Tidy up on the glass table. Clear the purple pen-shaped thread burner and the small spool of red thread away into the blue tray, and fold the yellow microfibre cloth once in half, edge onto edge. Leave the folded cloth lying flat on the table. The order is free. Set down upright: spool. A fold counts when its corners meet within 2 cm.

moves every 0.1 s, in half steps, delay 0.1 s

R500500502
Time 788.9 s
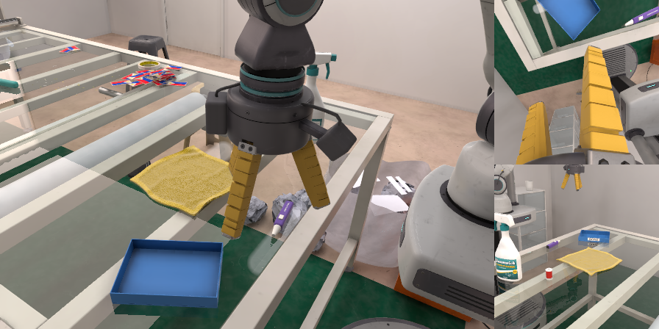C533 R508568343500600500551500586100e566488368

R504506514500502500500
R508516534500504500493
R515528558500508500500
R519540578500510500488
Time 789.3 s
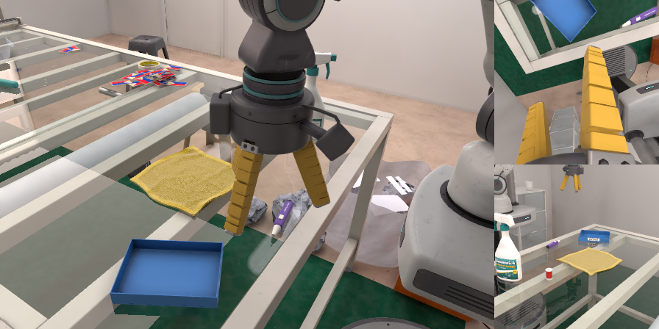C533 R509571347500600500553500585099e567487369

R521546590500512500500
R521548594500514500495
R523548594500514500500
R523548594500512500494
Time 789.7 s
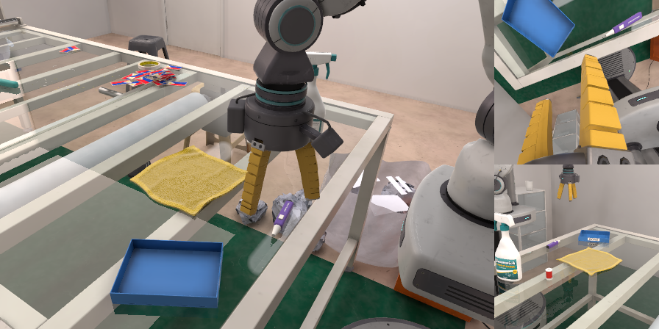C533 R513581366500600500561500579085e568485377

R523550594500512500500
R523550592500514500493
R523548592500514500500
R523548594500512500493
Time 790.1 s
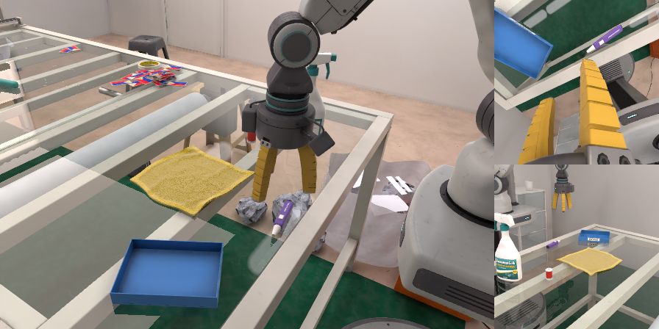C533 R518592386500600500569500573075e566485385

R523550592500512500500
R521552590500514500494
R519558584500514500500
R519566574500514502494
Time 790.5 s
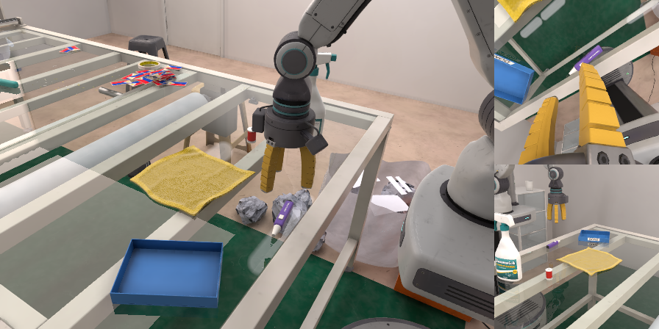C533 R522603406500600500576500566066e562489396

R515574556500512502500
R508578538500512500497
R504568522500510500500
R504548514
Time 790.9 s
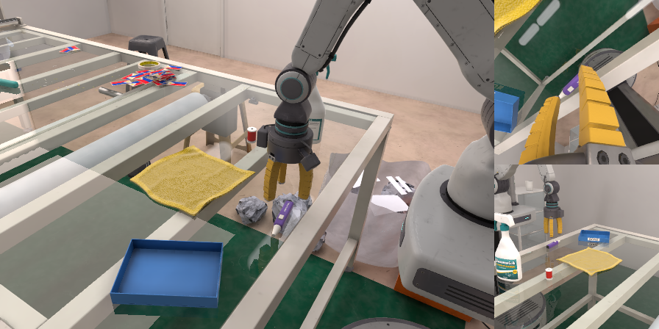C533 R525619417501600500581500558060e554498406

R502526508500502502500
hold
R500500500
hold
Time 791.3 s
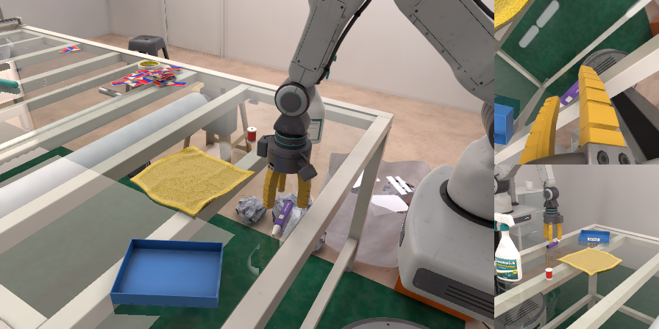C533 R525624418500600500582500557060e550503409

R502500500500500500497
R500508498500498500500
R496520492500494500493
R492528490500492500500
R494530492500494500489
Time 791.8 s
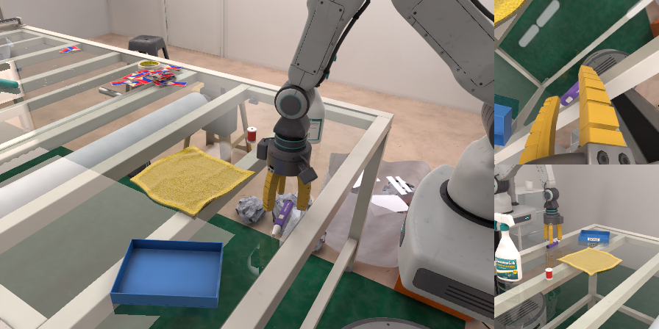C533 R525626417500600500581500559060e549504409

R496528496500496500500
R498522500
R502514500
hold
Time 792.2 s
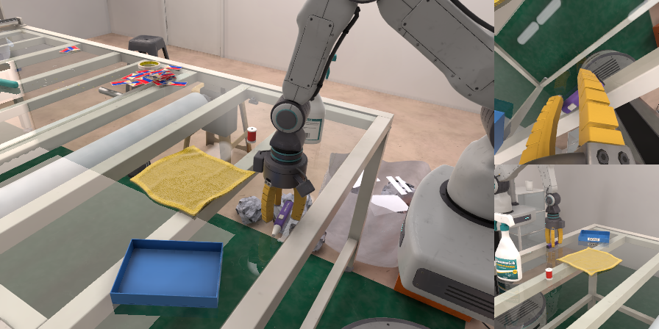C533 R523632416500600500579500561050e545509409

hold
R500500502500500500460
R500500502500500500460
R500500502500500500460
hold
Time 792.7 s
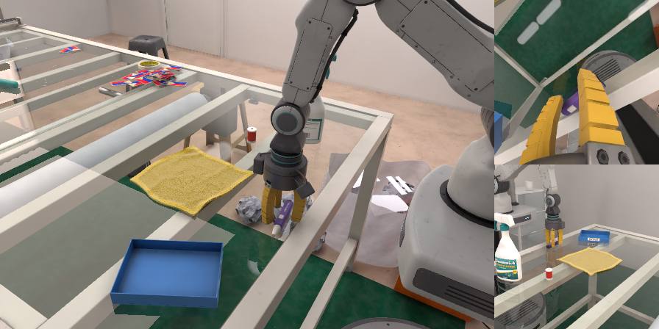C533 R523633416500600500579500561050e544509409

R502500502500500500461
hold
hold
hold
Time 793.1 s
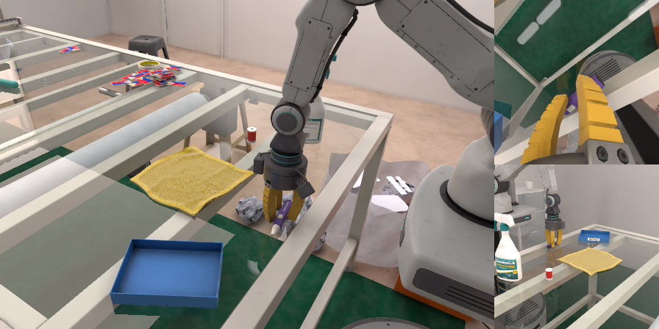C533 R523633416500600500579500561030e544509409

hold
hold
R500502500
hold
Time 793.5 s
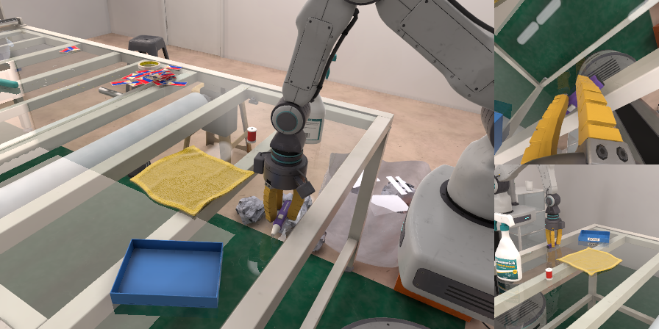C533 R523633416500600500579500561028e544509409

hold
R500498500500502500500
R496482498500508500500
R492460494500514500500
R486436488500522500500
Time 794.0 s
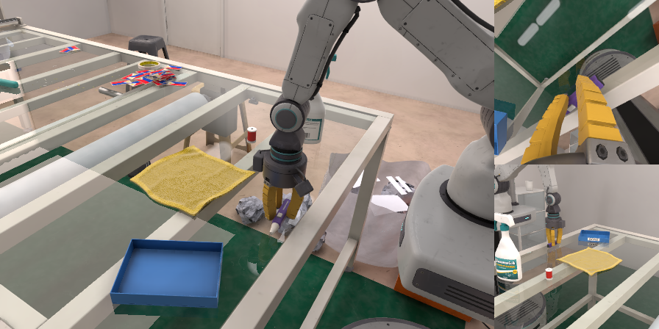C533 R523630415500600500581500558028e545508408

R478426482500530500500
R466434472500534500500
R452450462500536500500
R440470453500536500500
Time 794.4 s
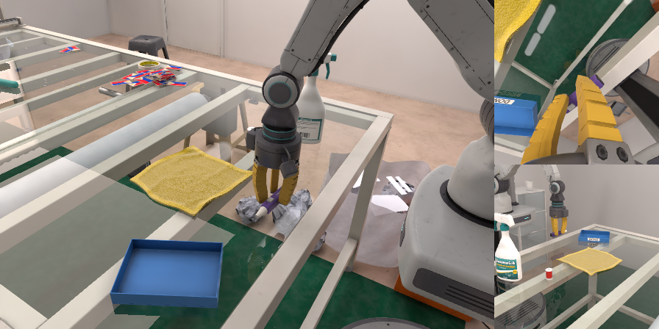C533 R517616410500600500592500538023e551499402

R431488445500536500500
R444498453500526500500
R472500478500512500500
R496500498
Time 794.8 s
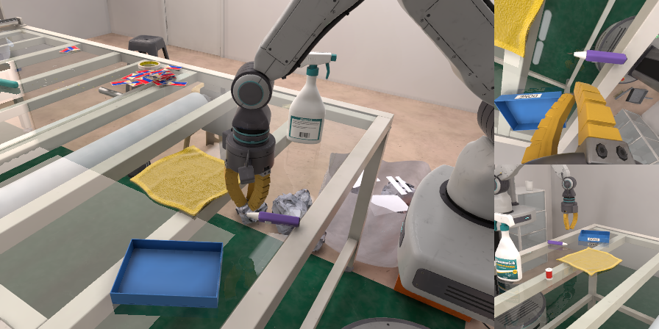C533 R504613399500600500598500517005e547502395

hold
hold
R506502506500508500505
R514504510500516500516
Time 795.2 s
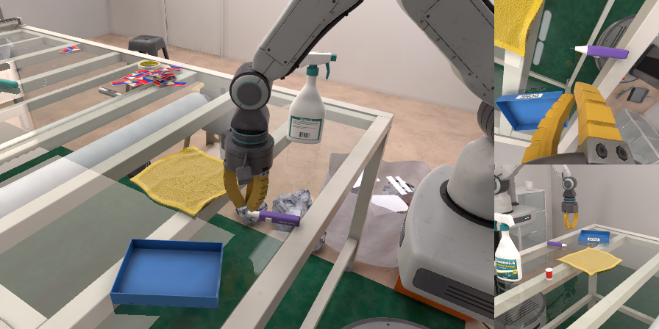C533 R504614399500600500599500516005e547502394

R522506516500524500500
R526508520500530500527
R528510524500534500500
R528510524500536500519
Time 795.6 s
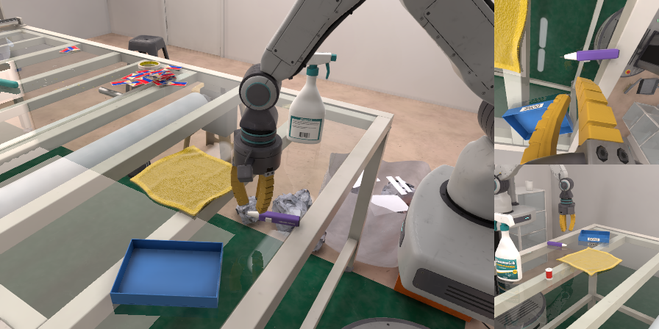C533 R509615403500600500600500496027e548501396

R528512522500536500500
R528514522500536500509
R526514520500536500500
R526516520500536500505
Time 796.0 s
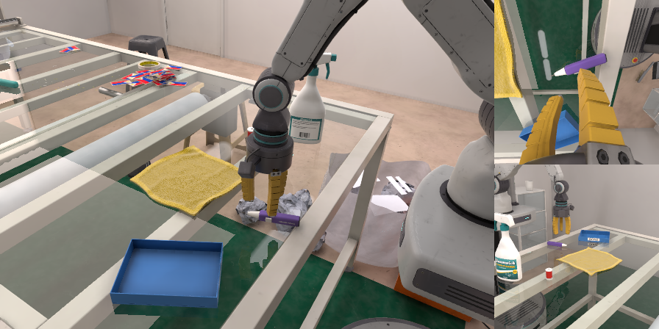C533 R515618408500600500595500469050e549501400

R526518520500536500500
R524520520500536500500
R522520518500532500500
R520518516500528500503
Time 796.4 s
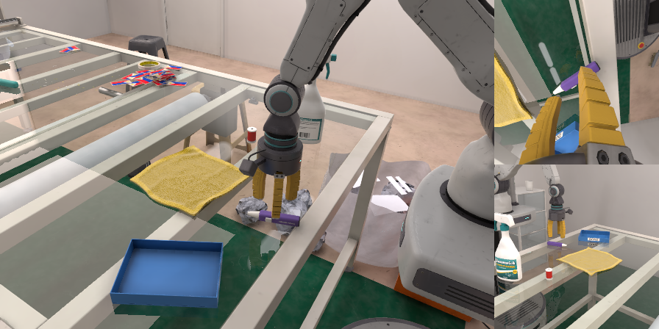C533 R520622412500600500583500445056e549502403

R514514512500522500500
R508508508500514500500
R504504504500506500500
hold
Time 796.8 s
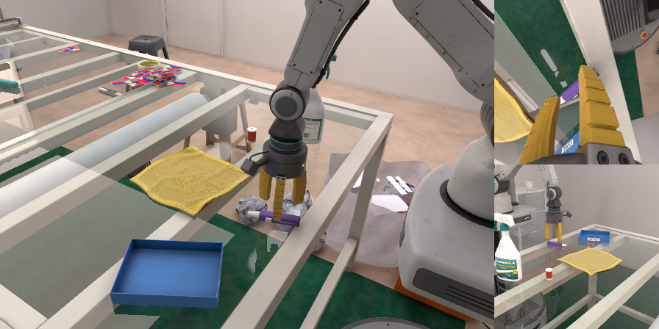C533 R522625414500600500575500434060e548503406

hold
hold
R504518502500500500494
R506536504500502500489
R506540504
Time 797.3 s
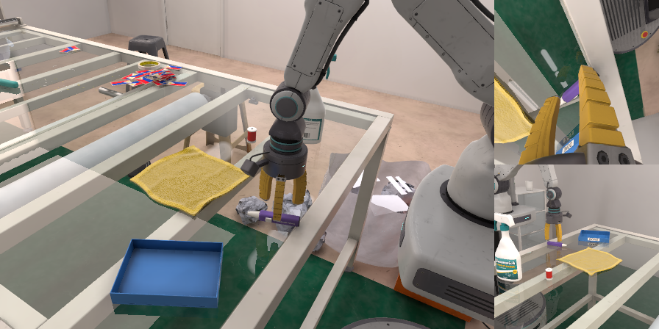C533 R523626414500600500575500434060e548504406

R502532504
R502518502
hold
hold
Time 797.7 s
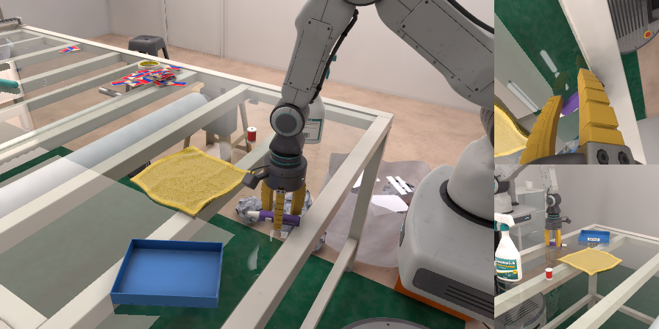C533 R523633414500600500574500433050e544509408

R500498500500500500460
R500500502500500500460
R500500502500500502460
hold
R502498500500500500500
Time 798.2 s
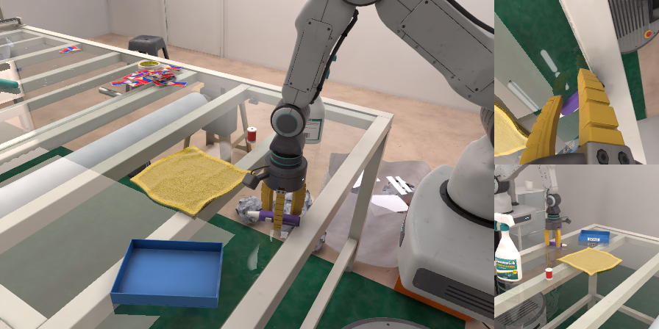C533 R523633414500600500574500433050e544509408

R502500500500500500460
R500500502500500500465
hold
hold
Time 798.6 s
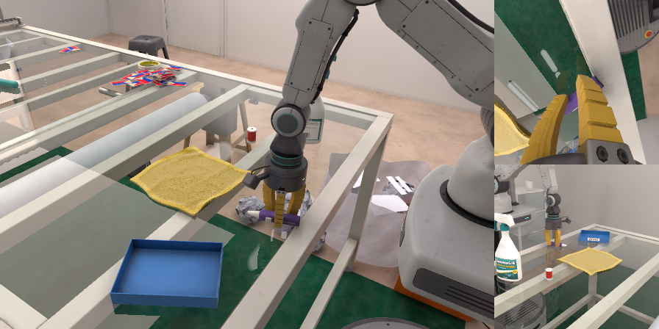C533 R523633414500600500574500433030e544509408

hold
hold
hold
R496480498
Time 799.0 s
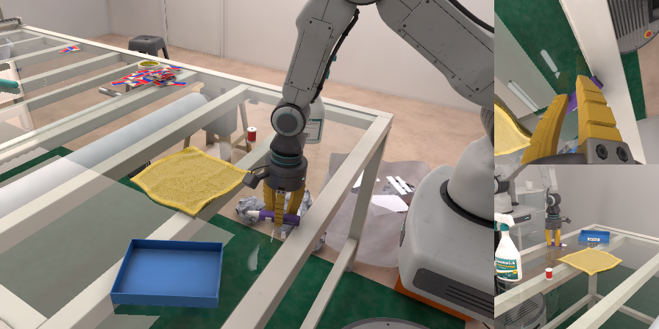C533 R523633414500600500574500433028e544509408

R492454494
R484430486
R476422478500498500500
R456430464
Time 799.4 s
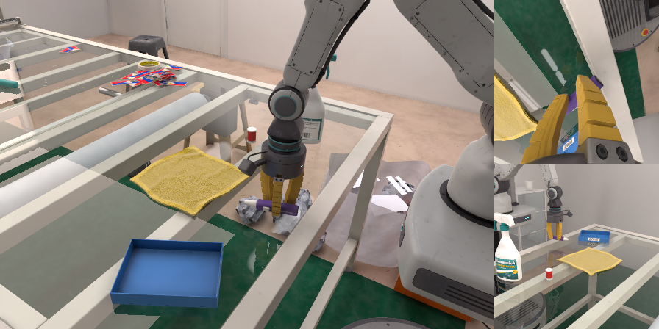C533 R520622412500600500574501433028e548503405

R440448453
R425472441
R419490437500498500500
R415500433
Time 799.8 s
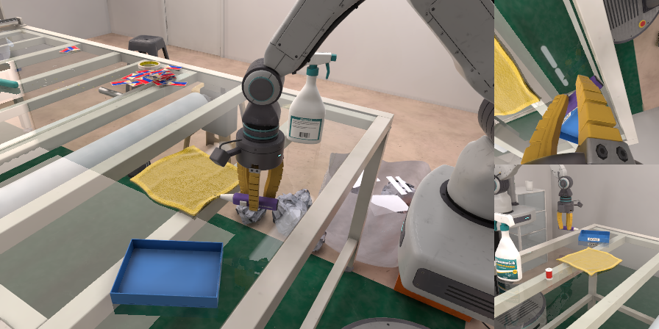C533 R507612400500600500575500434028e550499396

R415500433
R417502435
R419504437
R425516441500498502500
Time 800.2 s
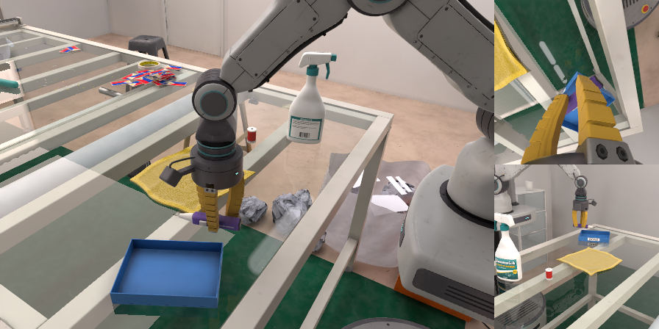C533 R488613385501600500575500434028e541509387

R435530449
R456534466
R476528482
R490516494
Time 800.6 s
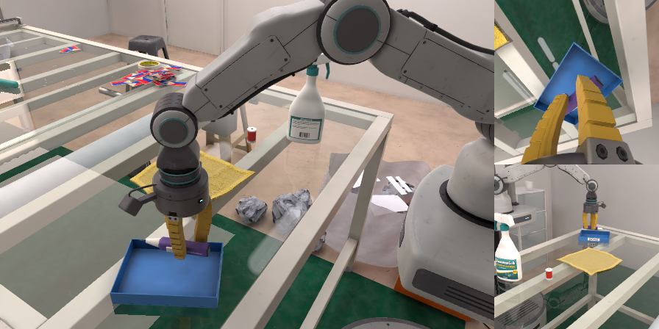C533 R477619375500600500576500435027e534522380

hold
hold
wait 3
R502496504
hold
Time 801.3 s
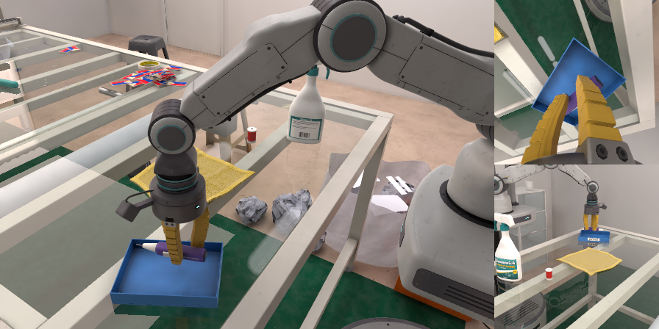C533 R476620375500600500576500435027e533525380

hold
hold
R502516500
R502532500
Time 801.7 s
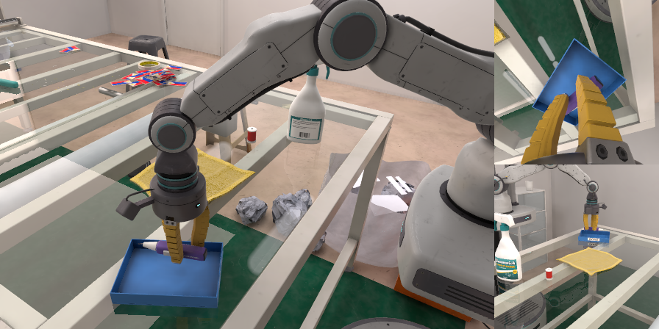C533 R476620375500600500576500435027e533524380

R502540502
R500536502
R500532502
R502526502500500500512
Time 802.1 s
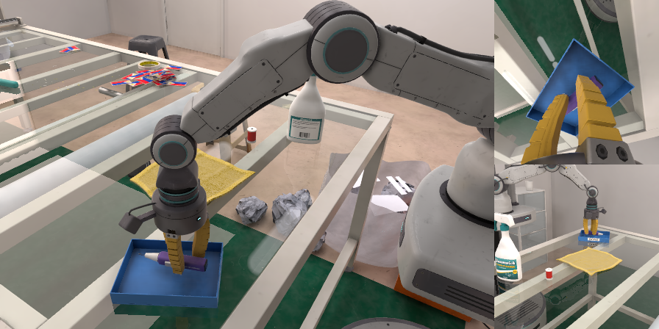C533 R476628375500600500576500435027e531529380

R502514502
hold
hold
hold
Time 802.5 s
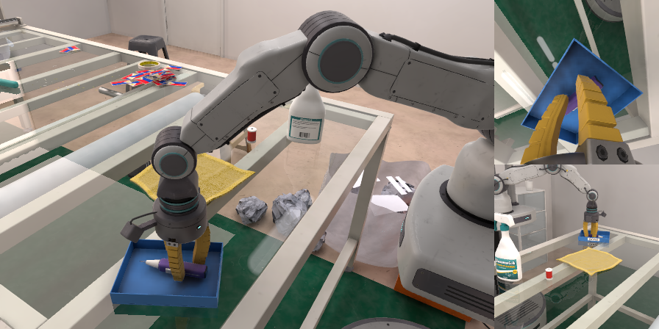C533 R476632375500600500576500435032e530532380

hold
hold
hold
R502476502
R502450506
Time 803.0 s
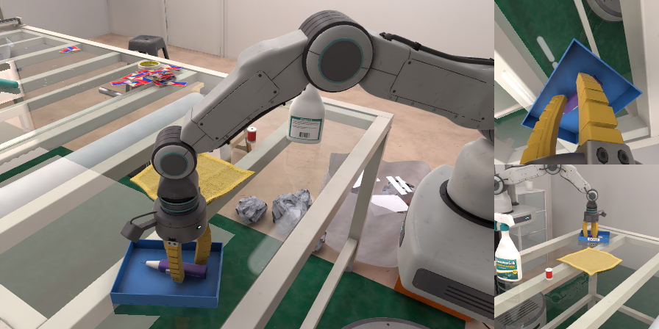C533 R476631375500600500576500435037e530532380

R506432522500504502500
R512426542500506502500
R519434566500508502500
R523450582500510502500
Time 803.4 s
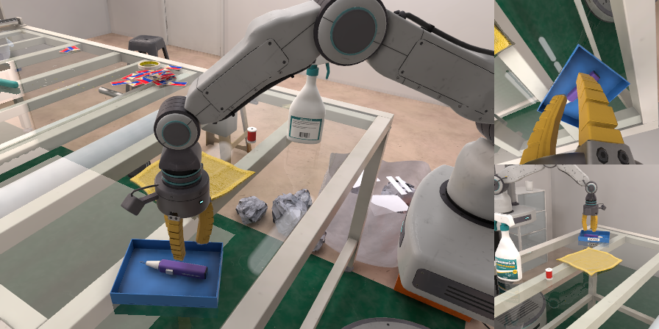C533 R477618380499600500574501433037e534521383

R525470594500510502500
R527486600500510502504
R527496604500510502500
R529498606500510502506
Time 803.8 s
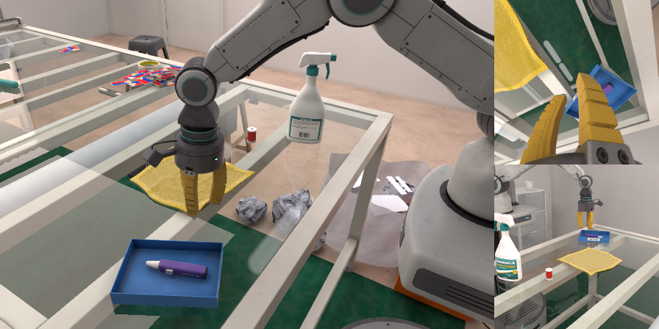C533 R482611399497600500569503428037e539513394

R529498608500510502500
R529500606500510502508
R527500606502510502500
R529500606502510502500
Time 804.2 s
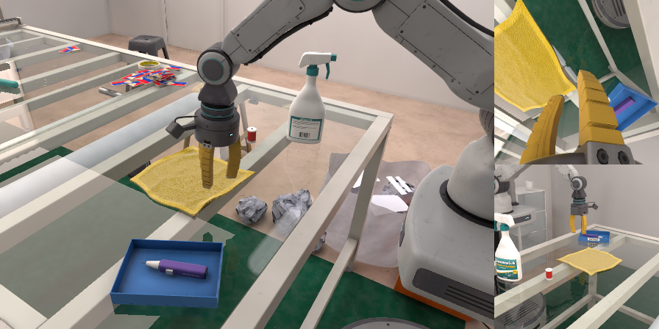C533 R488611422496600501563504423046e542511406

R529500608502510502500
R529500606502510502503
R529500606502510502500
R529498606502510502500
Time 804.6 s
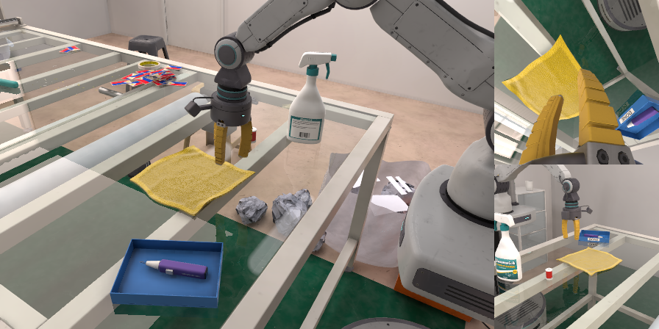C533 R493611445494600503557506418050e546513419

R529498606502512502500
R529500606502512502503
R529500606504510502500
R529500606504510502500
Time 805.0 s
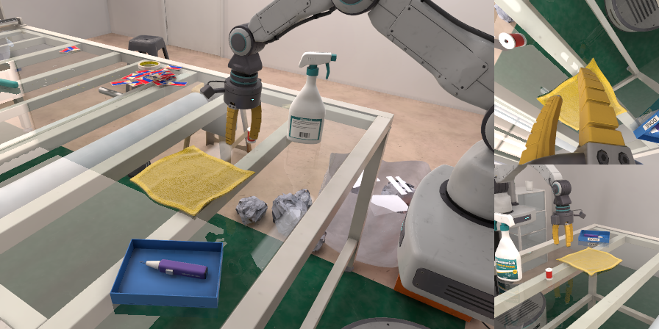C533 R499611468494600505550507414054e550518431

R529502606504510502500
R529506604504510502504
R527520592502510502500
R523534578502510502500
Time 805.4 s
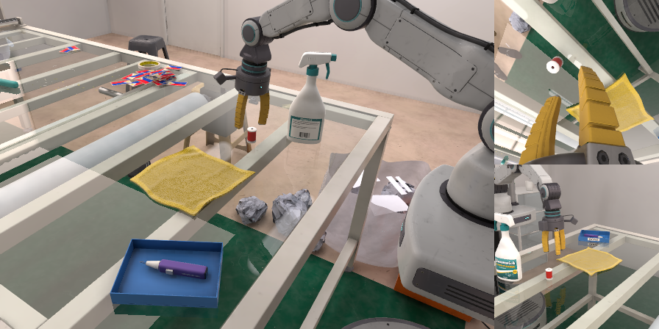C533 R505611490493599507544510411059e554528442

R515538552502506502500
R506530528502504502500
R502516510
hold
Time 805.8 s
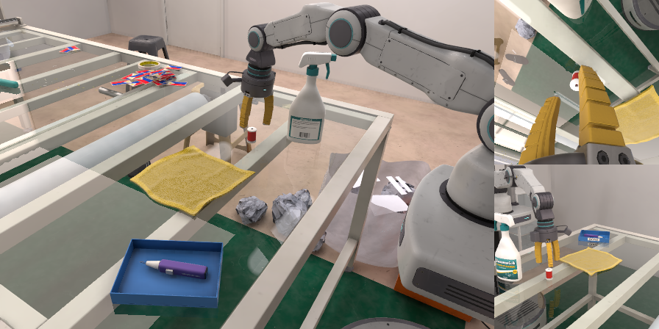C533 R508619502492599509539511408060e555541449

hold
hold
hold
hold
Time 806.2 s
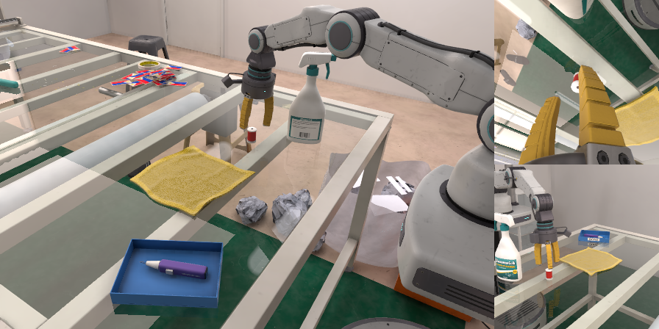C533 R508619503492599509538511408060e555542449

hold
R500500498
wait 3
R500514500500500500496
R496530502
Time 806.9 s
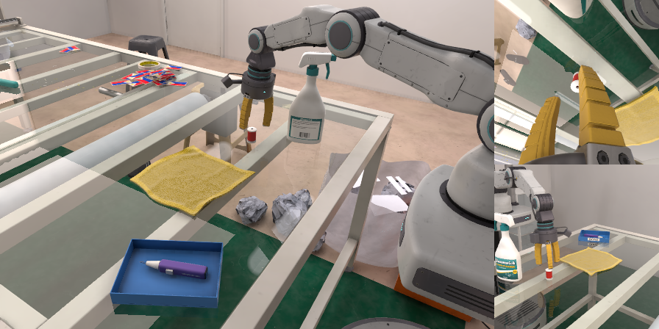C533 R508619502492599509538511408060e555541449

R496534502
R498526502
R500512502
R500504500500500500495
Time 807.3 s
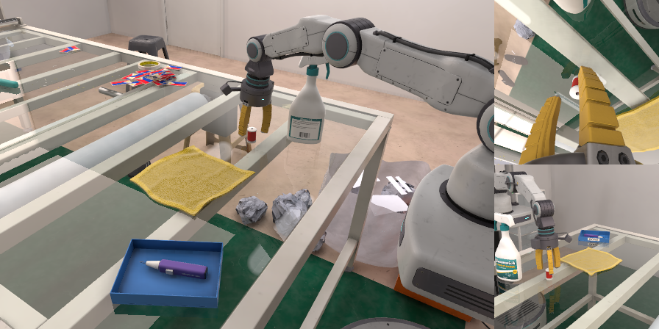C533 R507626503492599509538511408057e555547449

hold
R502498500500500500460
R502498500500500500460
R502498500500500500460
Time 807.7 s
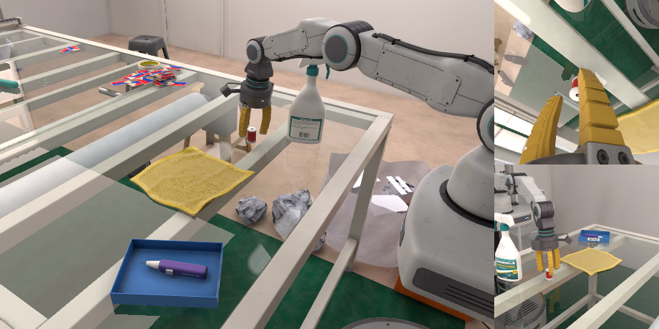C533 R507626503492599509538511408049e555548449

R500500500500500500466
hold
hold
hold
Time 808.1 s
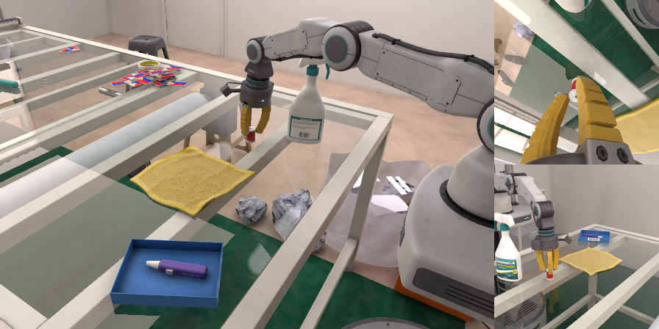C533 R507626503492599509538511408026e555548450

hold
hold
hold
R498480492500496500500
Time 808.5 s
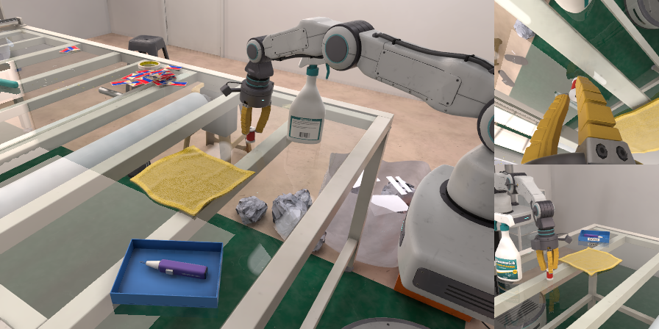C533 R507626503492599509538511408024e555548450

R496458484502492500500
R490434472502486500500
R486430456500482498500
R475440434500480500500
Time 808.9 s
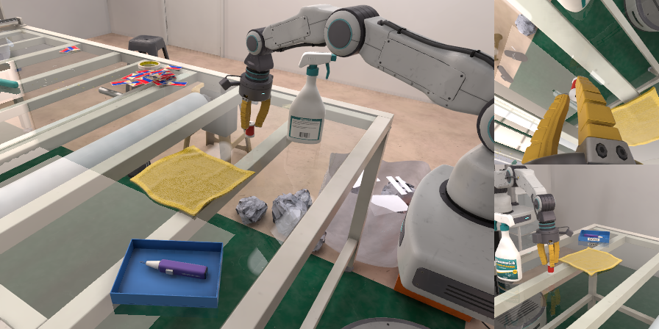C533 R506618500491599509544512411023e555538447

R467462416500480500500
R463482404500480500500
R463496400500482500500
R461500398500482500500
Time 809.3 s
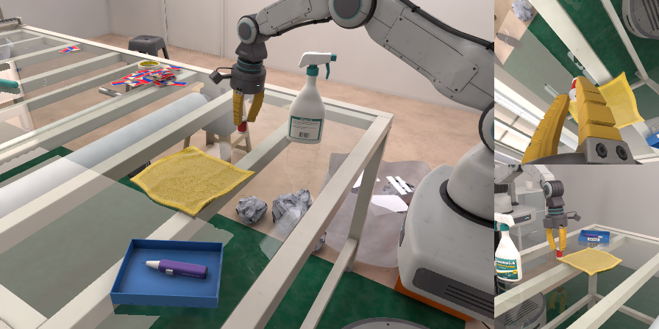C533 R500609483490599509557513419023e552523437

R461498398500482500500
R461498400500482500500
R461500400500482502500
R461500398500482502500
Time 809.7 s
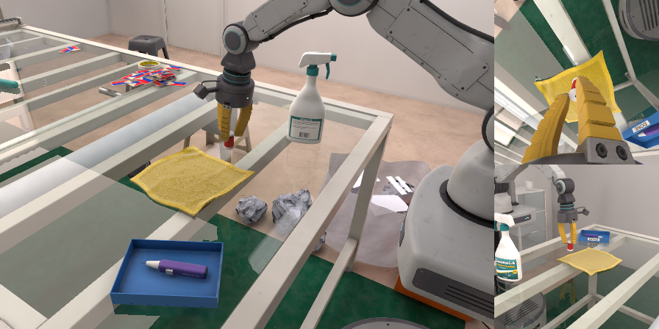C533 R491609461489599507567513427023e548516426

R461500398500482500500
R461498398500482500500
R463498398500482500500
R463498398500480502500
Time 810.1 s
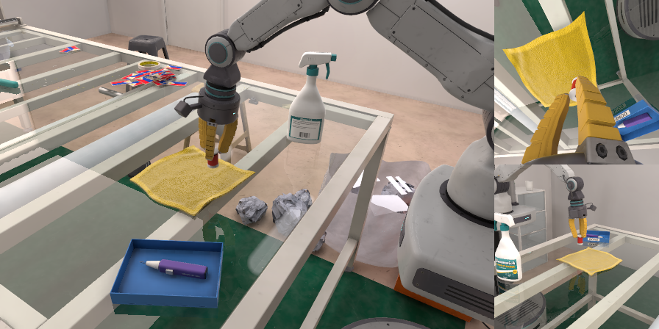C533 R483609439487599505576513437023e543514414

R461500400500480502500
R461500400500482500500
R463500400498482500500
R463498398500482502500
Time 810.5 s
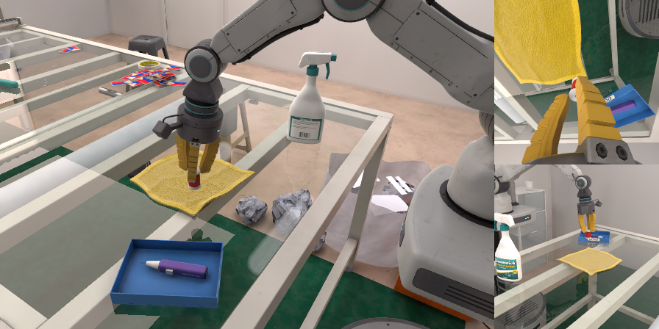C533 R475609417486599503585514449023e539515403

R461498398500482502500
R463500400500482502500
R463500400500482502500
R463500400500482502500
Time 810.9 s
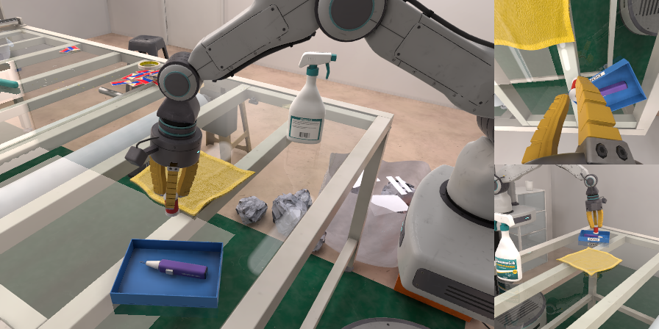C533 R466609395485599501591514461023e535519391

R463502402500482500500
R465512410500482500500
R471524420500482502500
R481528446500486502500
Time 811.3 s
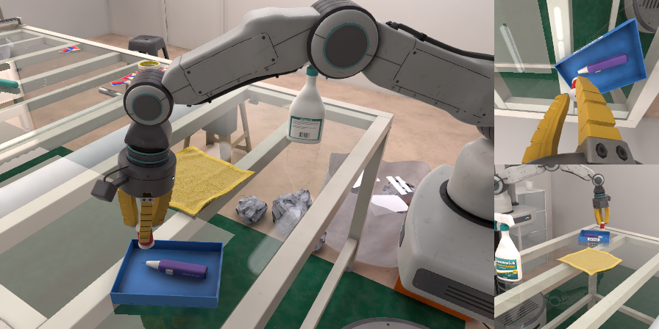C533 R458610374485599499595514473023e531529380

R490524470500492502500
R496514490
R500504498
hold
